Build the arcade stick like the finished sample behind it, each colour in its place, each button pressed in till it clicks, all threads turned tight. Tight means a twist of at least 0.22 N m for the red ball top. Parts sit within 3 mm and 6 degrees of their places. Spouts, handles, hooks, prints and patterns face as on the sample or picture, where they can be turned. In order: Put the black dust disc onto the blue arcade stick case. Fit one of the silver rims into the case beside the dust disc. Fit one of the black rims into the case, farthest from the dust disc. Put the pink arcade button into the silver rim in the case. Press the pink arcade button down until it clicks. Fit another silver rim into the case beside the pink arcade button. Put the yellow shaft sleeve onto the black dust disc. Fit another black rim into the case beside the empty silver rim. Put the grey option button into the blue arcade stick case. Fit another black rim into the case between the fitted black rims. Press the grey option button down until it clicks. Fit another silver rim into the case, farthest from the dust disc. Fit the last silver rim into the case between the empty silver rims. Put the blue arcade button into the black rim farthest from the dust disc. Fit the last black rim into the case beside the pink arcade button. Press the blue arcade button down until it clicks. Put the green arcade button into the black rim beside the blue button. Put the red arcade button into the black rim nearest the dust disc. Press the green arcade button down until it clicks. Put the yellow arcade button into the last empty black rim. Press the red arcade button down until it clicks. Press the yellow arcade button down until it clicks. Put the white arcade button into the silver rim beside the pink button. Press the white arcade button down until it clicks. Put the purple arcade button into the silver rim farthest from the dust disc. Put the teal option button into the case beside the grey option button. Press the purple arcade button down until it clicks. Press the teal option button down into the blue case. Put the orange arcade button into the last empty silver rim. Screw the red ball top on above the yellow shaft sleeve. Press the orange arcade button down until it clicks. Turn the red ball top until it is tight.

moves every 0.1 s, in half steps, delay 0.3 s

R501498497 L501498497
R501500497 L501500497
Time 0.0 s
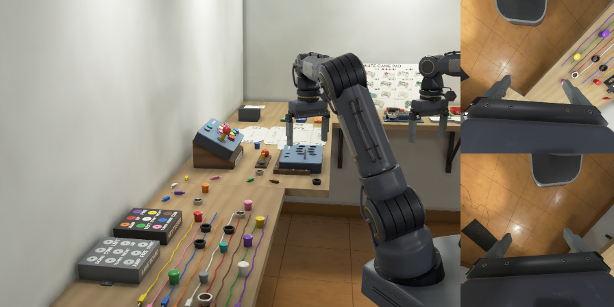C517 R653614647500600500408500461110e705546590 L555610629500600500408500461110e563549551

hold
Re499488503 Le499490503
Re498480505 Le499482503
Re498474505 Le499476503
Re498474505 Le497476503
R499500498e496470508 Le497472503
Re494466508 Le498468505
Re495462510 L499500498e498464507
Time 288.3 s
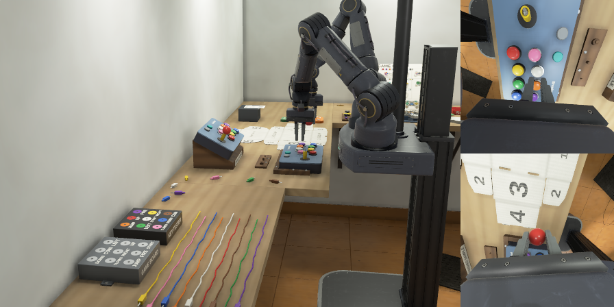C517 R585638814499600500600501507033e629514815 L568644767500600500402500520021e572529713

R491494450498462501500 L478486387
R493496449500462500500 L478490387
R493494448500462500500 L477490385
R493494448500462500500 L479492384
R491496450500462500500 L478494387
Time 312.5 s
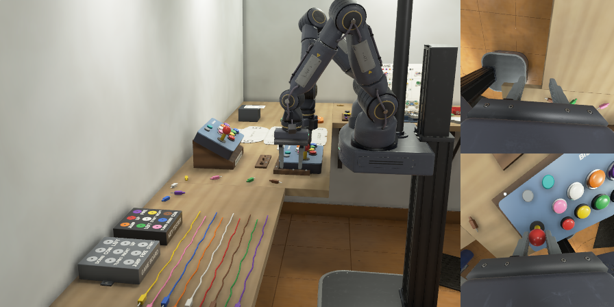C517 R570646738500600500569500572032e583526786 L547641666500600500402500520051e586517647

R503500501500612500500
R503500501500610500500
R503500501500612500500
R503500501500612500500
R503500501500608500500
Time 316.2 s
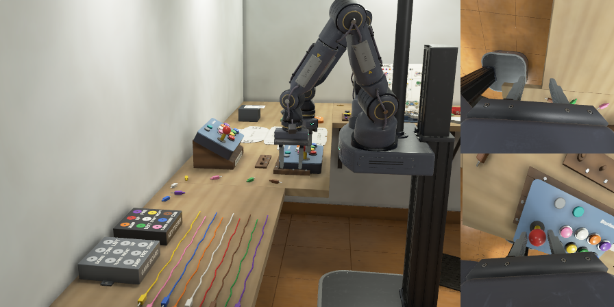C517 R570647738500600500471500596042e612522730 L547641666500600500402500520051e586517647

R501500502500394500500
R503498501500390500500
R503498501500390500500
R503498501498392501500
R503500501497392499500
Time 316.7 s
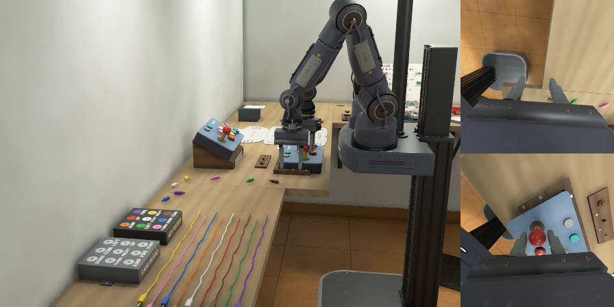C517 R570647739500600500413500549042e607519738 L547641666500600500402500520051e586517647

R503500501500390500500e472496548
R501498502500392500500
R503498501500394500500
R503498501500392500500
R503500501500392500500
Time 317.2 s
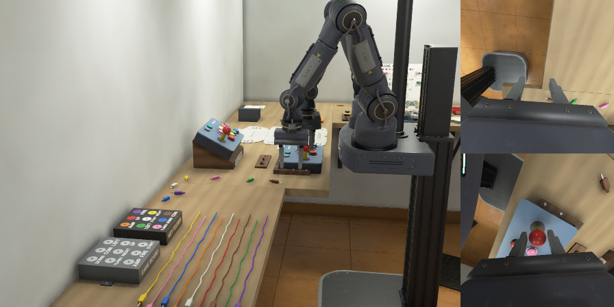C517 R570647738500600500411500454042e601517750 L547641666500600500402500520051e586517647

R503500501500392500500
R503500501500390500500
R503498501500392500500
R503498501500390500500
R501498502500392500500
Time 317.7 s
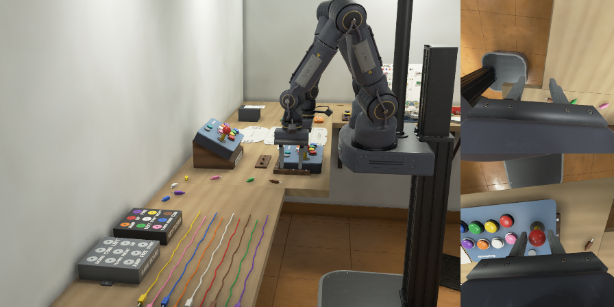C517 R570647738500600500488500401042e596517760 L547641666500600500402500520051e586517647

R503500501500392500500
R503500501500392500500
R503500501500392500500
R503500501500390500500
R501500502500390500500
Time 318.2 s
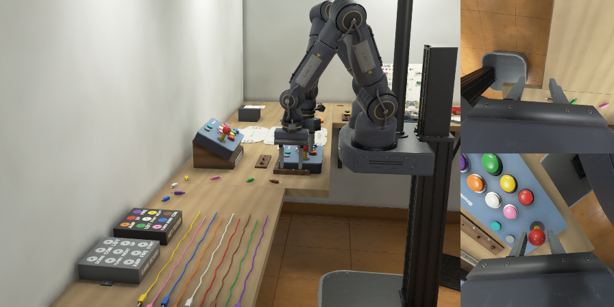C517 R570647738500600500575500434042e591519770 L547641666500600500402500520051e586517647

R503498501500392500500
R503498501500392500500
R503498501500392500500
R503500501500390500500
R501500502500390500500
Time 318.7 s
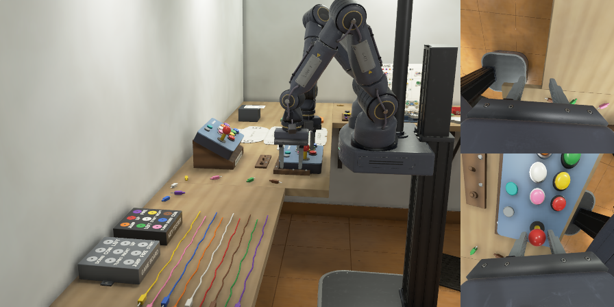C517 R570647738500600500597500526042e586523780 L547641666500600500402500520051e586517647

R503500501500392500500
R503498501500392500500
R503498501500394500500
R502500499500412500500
R502500499500434500500
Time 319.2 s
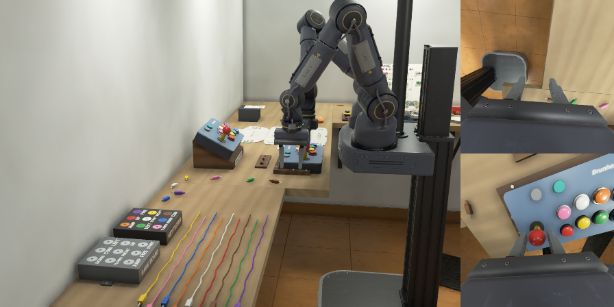C517 R570647739500600500532500595042e581529788 L547641666500600500402500520051e586517647

R501500502500462500500
R503498501
hold
hold
R503500501500500500460
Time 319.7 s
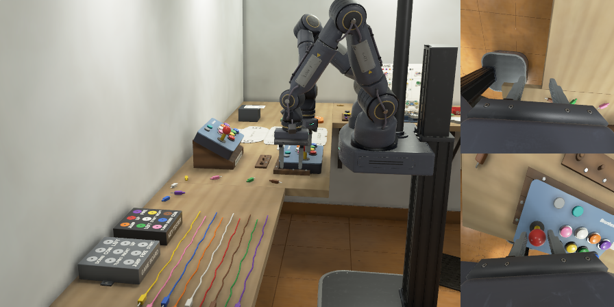C517 R570647739500600501473499596042e578533793 L547641666500600500402500520051e586516647

R503500501500500500460
R501500502498500501460
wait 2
R503498501502500499466
R503498501500504500500
R503498501500524500500
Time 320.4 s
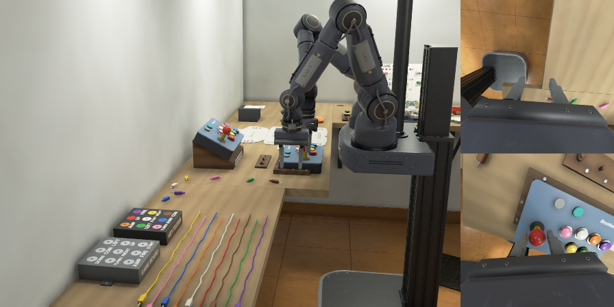C517 R570647739500600500473500596034e578533794 L547641666500600500402500520051e586516647

R503498501500548500500
R503498501500576500500
R503498501500598500500
R503498501502608499500
R503498501502608499500
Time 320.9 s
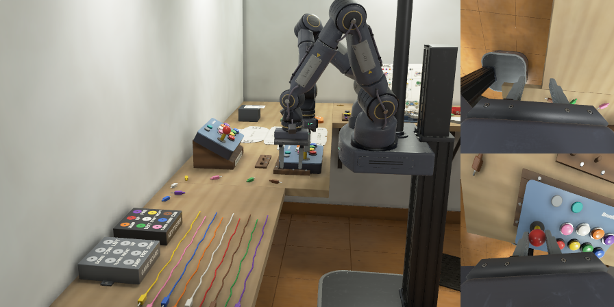C517 R570647739500600500489500599032e579532793 L547641666500600500402500520051e586516647

R503498501500608500500
R503498501502608499500
R503498501502610499500
R503500501500610500500
R503500501500610500500
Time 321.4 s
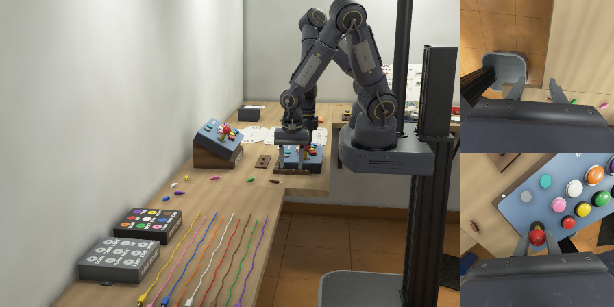C517 R570647739500600500573500569032e583526785 L547641666500600500402500520051e586517647

R503500501500608500500
R503500501500606500500
R503500501499610498500
R503500501499608498500
R503500501500606500500
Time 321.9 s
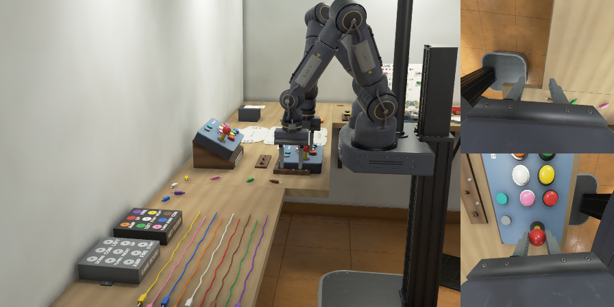C517 R570647738500600500598500478032e588521775 L547641666500600500402500520051e586517647

R503500501500608500500
R504500501500610500500
R504500501500610500500
R504500501500606500500
R503500501500608500500
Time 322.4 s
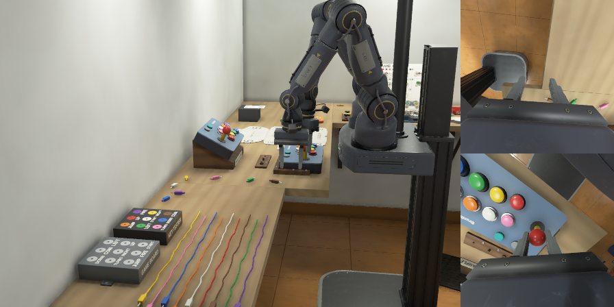C517 R570647739500600500537500407032e593518765 L547641666500600500402500520051e586517647

R503500501500610500500
R503500501500610500500
R503500501500606500500
R503500501500606500500e516502467
R503500501500608500500
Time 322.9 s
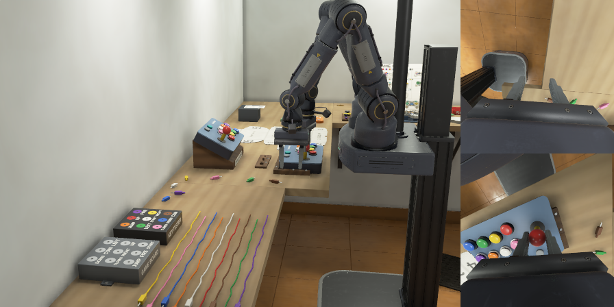C517 R570647739500600500443500418032e598517755 L547641666500600500402500520051e586517647

R503500501500608500500
R503500501500608500500
R503500501502608499500
R503500501502610499500
R503500501500608500500
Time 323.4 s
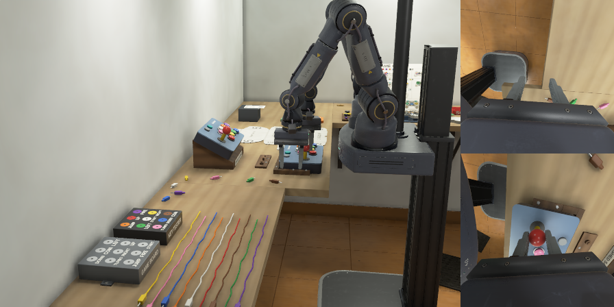C517 R570647739500600500400500501032e603518746 L547641666500600500402500520051e586517647

R503500501500604500500
R503500501500588500500
R503500501500566500500
R503500501500548500500
R503500501500536500500
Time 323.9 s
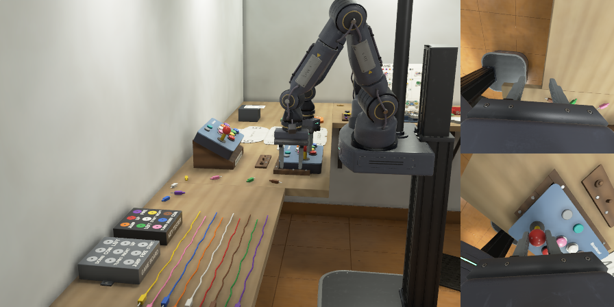C517 R570647739500600500444500583032e609521734 L547641666500600500402500520051e586517647

R503500501500522500500
hold
hold
R503500501500504500510
hold
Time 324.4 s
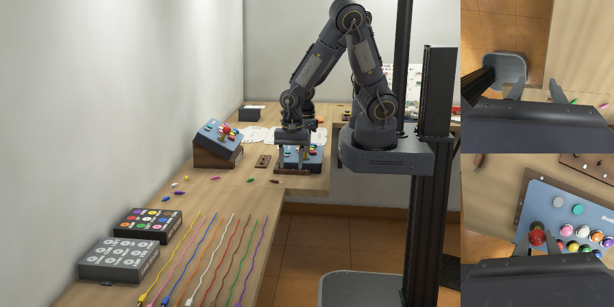C517 R570647738500600500480500598032e612523729 L547641666500600500402500520051e586517647

hold
hold
hold
hold
R503496501
R503486501
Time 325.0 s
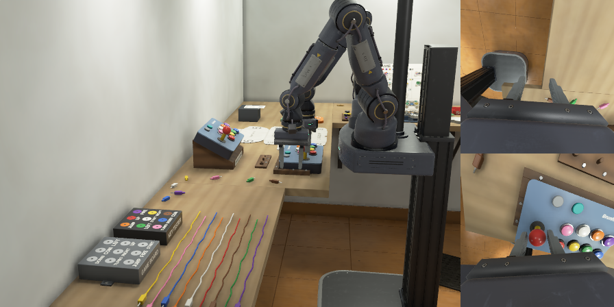C517 R570647738500600500481500598042e612523729 L547641666500600500402500520051e586517647

R503470503
R504446505e549482500
R503426509501500502517e565476503
R506420523e562470519
R510424541e553472524
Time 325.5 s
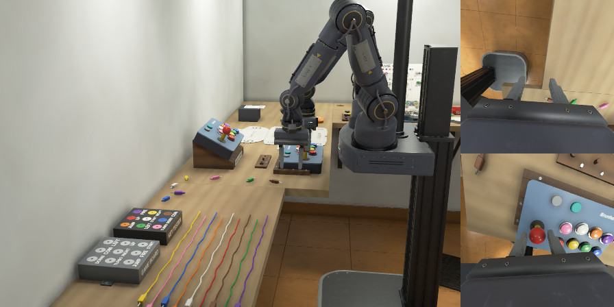C517 R570644739500600500482500598042e614521730 L547641666500600500402500520051e586517647

R511442545e541484514
R510458535e529490509
R508476523e515494507
R505488513
hold
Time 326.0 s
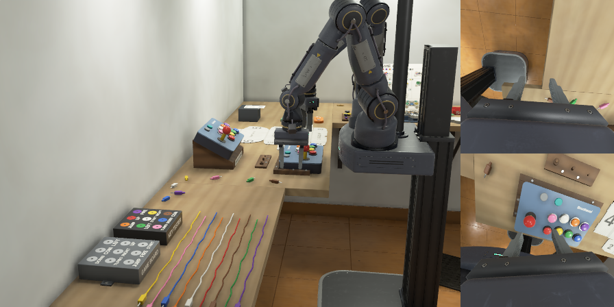C517 R571626745500600500482500598059e629515733 L547641666500600500402500520051e585516647

hold
hold
hold
hold
hold
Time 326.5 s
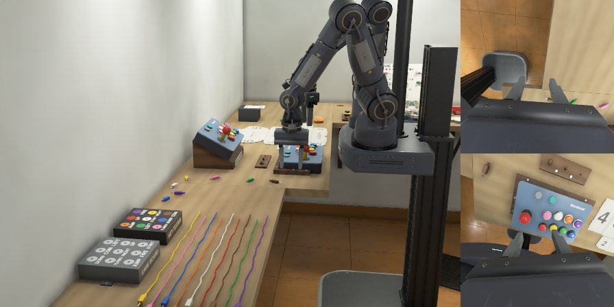C517 R572623748500600500482500598059e631514735 L547641666500600500402500520051e585516647

hold
hold
hold
hold
hold
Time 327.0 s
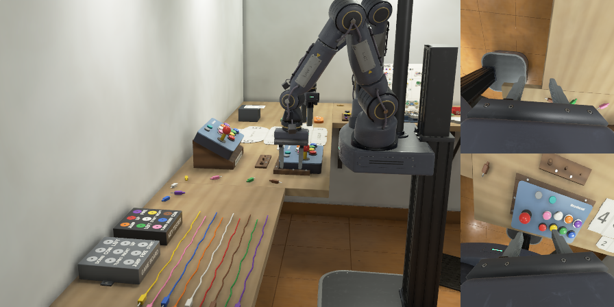C517 R572623748500600500482500598059e631514734 L547641666500600500402500520051e585516647

done
